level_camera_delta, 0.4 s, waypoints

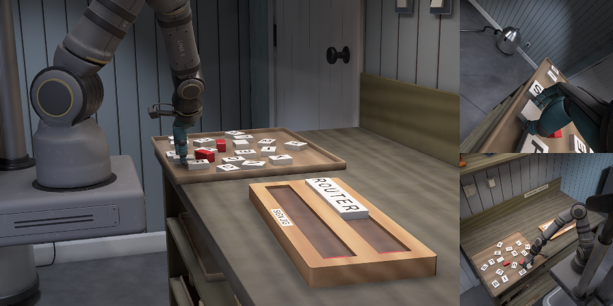R -119 345 1448, 1 100 0, -16 0 99, 29, tips 13 19 104, 18 60 105, 3 60 105. Base. Camera 369, -1 23 97, 100 3 0

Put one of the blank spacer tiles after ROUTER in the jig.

R522461493500511501486t501513497i500491498m500495498
